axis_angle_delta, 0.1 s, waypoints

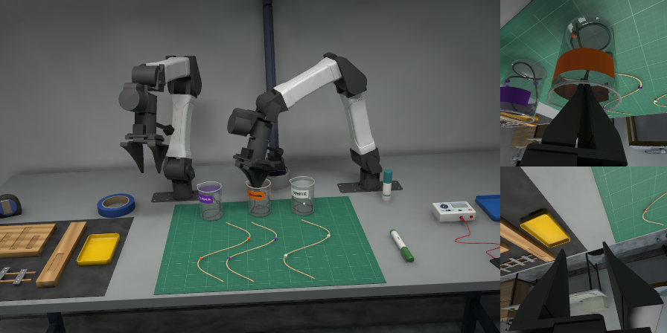R 255 -351 986, 42 -7 -90, 20 98 2, 45. L 196 -63 880, 31 -27 -91, 68 73 1, 2. Camera 1515 -85 1535, -91 0 -40, 2 100 -4

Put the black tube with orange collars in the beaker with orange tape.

right position: 0.0 0.0 0.0; rotation: -0.68 0.67 -0.29 0.3
left position: 0.0 -0.2 -0.6; rotation: 0.54 0.11 -0.83 0.3; gripper: 0.2
